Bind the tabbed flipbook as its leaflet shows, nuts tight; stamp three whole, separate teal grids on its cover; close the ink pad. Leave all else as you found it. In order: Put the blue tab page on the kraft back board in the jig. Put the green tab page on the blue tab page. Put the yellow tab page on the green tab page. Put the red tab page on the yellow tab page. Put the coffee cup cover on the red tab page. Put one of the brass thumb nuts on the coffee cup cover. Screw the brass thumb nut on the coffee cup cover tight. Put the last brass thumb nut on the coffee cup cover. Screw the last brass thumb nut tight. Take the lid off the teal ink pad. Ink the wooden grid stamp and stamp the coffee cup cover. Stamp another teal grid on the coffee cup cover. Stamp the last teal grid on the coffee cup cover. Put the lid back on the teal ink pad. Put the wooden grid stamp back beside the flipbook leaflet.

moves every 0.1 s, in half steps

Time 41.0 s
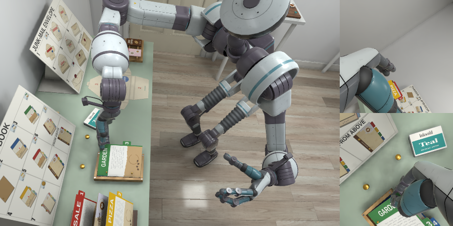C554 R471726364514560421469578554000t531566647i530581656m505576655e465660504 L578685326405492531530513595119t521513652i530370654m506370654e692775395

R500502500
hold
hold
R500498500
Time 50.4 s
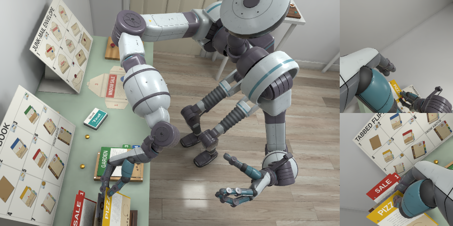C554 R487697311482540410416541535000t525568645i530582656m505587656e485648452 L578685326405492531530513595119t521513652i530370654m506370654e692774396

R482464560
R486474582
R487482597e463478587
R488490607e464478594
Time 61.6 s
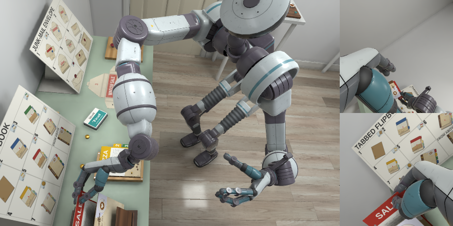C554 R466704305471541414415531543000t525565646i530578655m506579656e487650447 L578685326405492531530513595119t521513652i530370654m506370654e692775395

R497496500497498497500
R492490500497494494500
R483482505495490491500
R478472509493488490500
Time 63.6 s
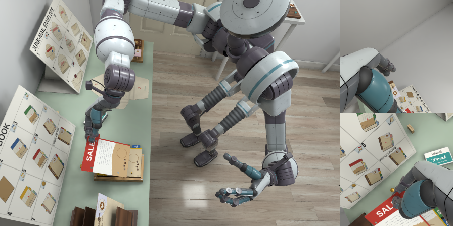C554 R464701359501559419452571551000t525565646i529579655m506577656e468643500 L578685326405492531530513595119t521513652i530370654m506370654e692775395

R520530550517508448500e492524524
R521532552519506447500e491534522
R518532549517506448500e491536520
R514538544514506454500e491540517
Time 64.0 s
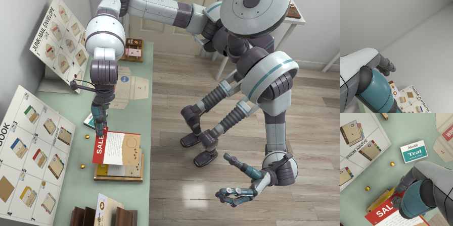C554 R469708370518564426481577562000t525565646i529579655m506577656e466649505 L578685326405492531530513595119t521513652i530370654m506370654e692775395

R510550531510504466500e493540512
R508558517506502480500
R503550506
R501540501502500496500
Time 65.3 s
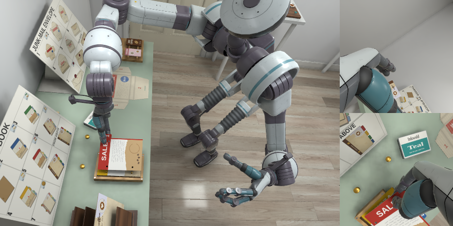C554 R471721367522566428485575564000t525565646i529579655m506577656e466657501 L578685326405492531530513595119t521513652i530370654m506370654e692774396

R501512480
R499516493500500503500
R499516499
R500514500
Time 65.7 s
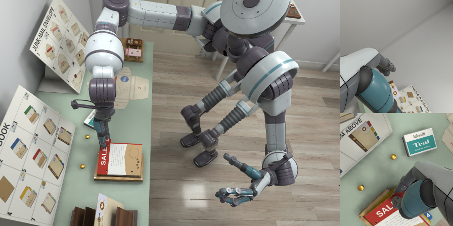C554 R471723364520566428482575564000t525565646i529579655m506577656e466657498 L577685326405492531530513595119t521513652i530370654m506370654e692774396

R500512500
hold
hold
hold
Rt501505497i500508500m500508500
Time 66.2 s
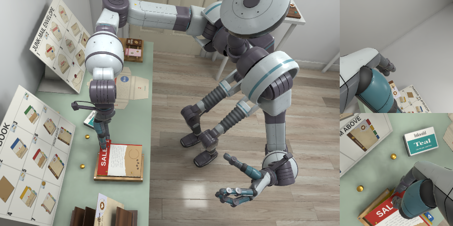C554 R471725364520566428482575563000t525565646i529579655m506577656e466658498 L578685326405492531530513595119t521513652i530370654m506370654e692774396

Rt501506497i499506500m501507499
Rt501507497i499506499m501507499
Ri498506499m501507499
Rt500502500i499507499m500508499
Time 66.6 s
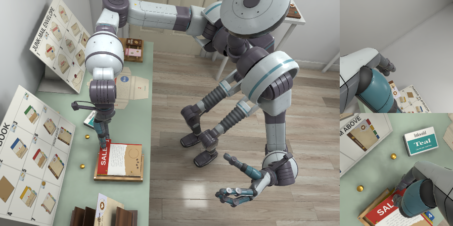C554 R471725364520566428482575563000t526571644i528588655m507587655e466658498 L578685326405492531530513595119t521513652i530370654m506370654e692774396

Rt500499501i500510500m499508500
Rt500497501i501511501m499503501
Ri501504501
Ri501499501m500498501
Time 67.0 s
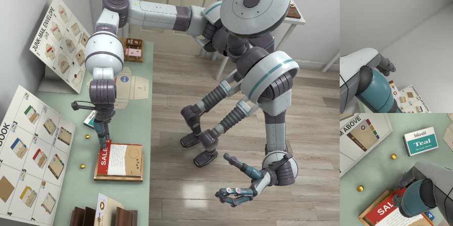C554 R471725364520566428482575563007t526569645i528600656m506593655e466658498 L578685326405492531530513595119t521513652i530370654m506370654e692774396

hold
hold
Ri500499500
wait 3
R500500511e500490511
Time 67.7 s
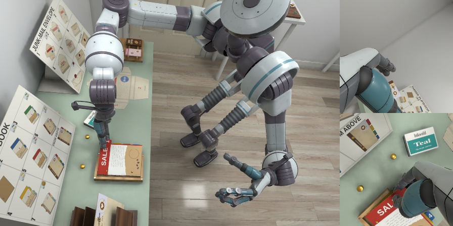C554 R471725364520566428482575563005t526569645i529597656m506592656e466658498 L578685326405492531530513595119t521513652i530370654m506370654e692774396

R499500523
R497500535
R497500544
R497500549
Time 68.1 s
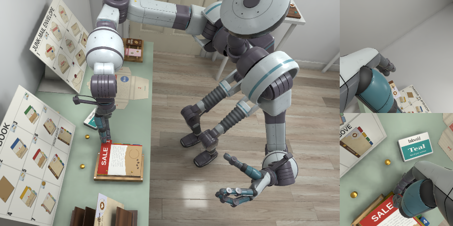C554 R470725372520566428482575563005t526569645i529597656m506592656e465657504 L578685326405492531530513595119t521513652i530370654m506370654e692774396

R497498549500500500500
R497480547
R497458535499500501500i500500499m500500499
R503440509498498510500i501501499m500501499
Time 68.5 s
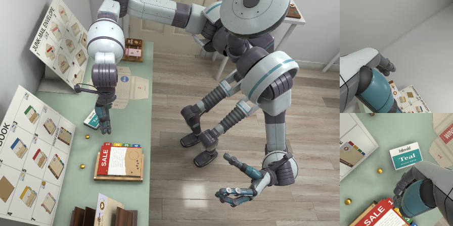C554 R470721379519566427481575563005t526569645i529596656m506592656e465656514 L577685326405492531530513595119t521513652i530370654m506370654e692774395

R508438476497496520500e506452483
R518450431493496537500
R523464399490496551500
R529474379488494558500
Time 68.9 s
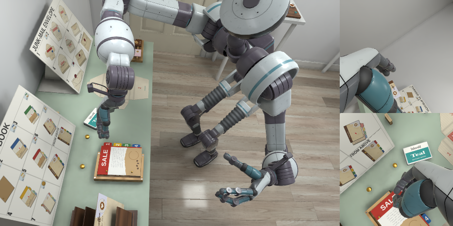C554 R472710365504565424459571558006t526569645i530597655m506593655e467647504 L578685326405492531530513595119t521513652i530370654m506370654e692775395

R530476376488494560500
R530476376487494559500e537460372
R530476376485494560500e544466371
R527476376485494560500e551474370
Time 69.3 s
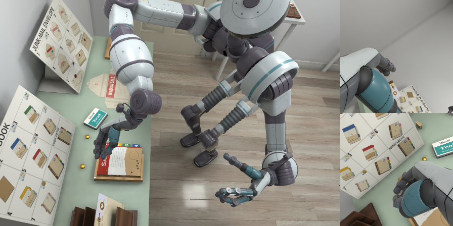C554 R477705341484555418430553549006t526569645i530597655m506593655e474639479 L577685326405492531530513595119t521513652i530370654m506370654e692775395

R525480381485494560500e557486370
R522482400487496551500
R519490427490498536500
R508494462494500520500
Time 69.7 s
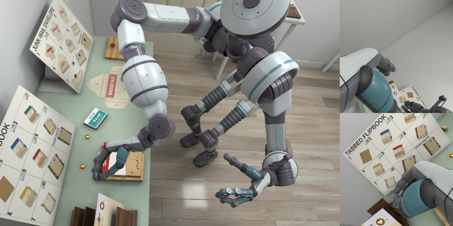C554 R481701322472543414416532543006t526569645i530597655m506593655e484637458 L578685326405492531530513595119t521513652i530370654m506370654e692775395

R503498486497500508500
hold
hold
hold
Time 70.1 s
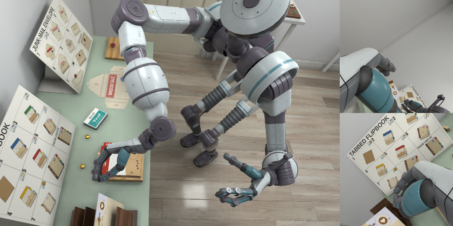C554 R481701322471541414415531543006t526569645i530597655m506593655e485637456 L578685326405492531530513595119t521513652i530370654m506370654e692775395

R500504486
R502508470500498500500
R504510455
R506510451499498499500
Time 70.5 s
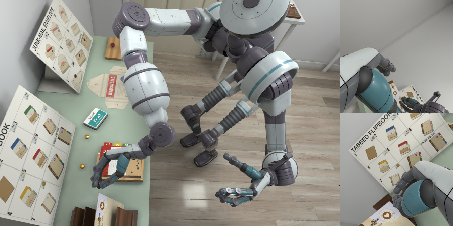C554 R481702315472541413415531542006t526569645i530597655m506593655e487639452 L577685326405492531530513595119t521513652i530370654m506370654e692775395

R507508452
R507508461
R505506470
R505506479
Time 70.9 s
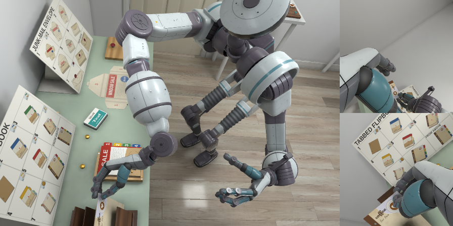C554 R483704308472541413415532542006t526569645i530597655m506593655e490643446 L578685326405492531530513595119t521513652i530370654m506370654e692775395

R502504487
hold
hold
hold
Ri500491500m499493501
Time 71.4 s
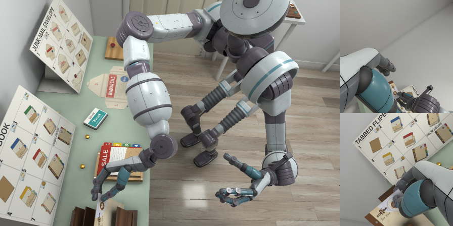C554 R483704307472541413415532542006t526569645i530597655m506593655e491643444 L578685326405492531530513595119t521513652i530370654m506370654e692775395

Ri501494501
Ri501494501m500493501
Ri500494501m500491500
Ri500492500m500491499
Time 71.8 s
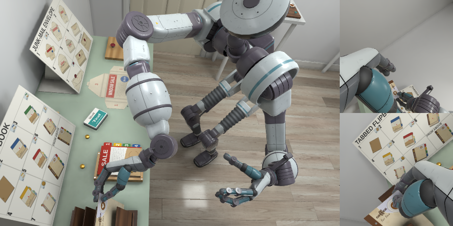C554 R483704307472541413415532542000t526568645i531588656m505584657e491643444 L578685326405492531530513595119t521513652i530370654m506370654e692775395

Ri499491499m500490498
Rt499502498i499490499m501489497
Rt499504497i499491499
Rt499507496
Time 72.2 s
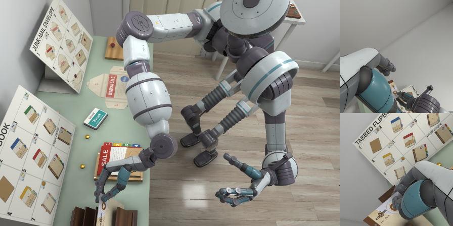C554 R483704307472541413415531542000t526565645i530581656m506580657e491643444 L578685326405492531530513595119t521513652i530370654m506370654e692775395

Rt499510495
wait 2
R497496500499496499500e497490508
R491490503496492498500
R484480507493484498500
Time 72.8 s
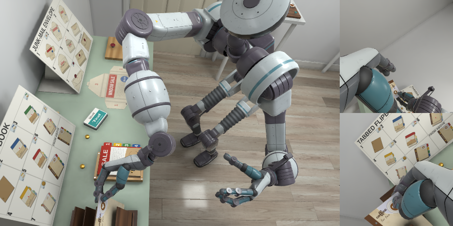C554 R482703307476540411413532538000t525566646i529581656m506579656e490642446 L578685326405492531530513595119t521513652i530370654m506370654e692775395

R478474512492480500500
R477464522492484500500
R479462533494490500500
R483462552
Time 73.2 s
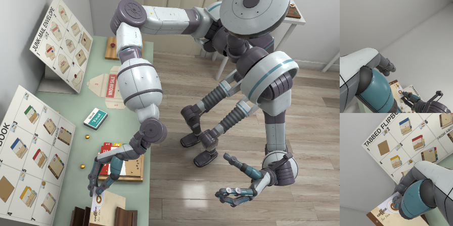C554 R478696312485535408410534528000t525566646i529581656m506578656e484640456 L577685326405492531530513595119t521513652i530370654m506370654e692775395

R485470569
R487476589e470470583
R487484600e469474592
R488490607500500497500e470476599
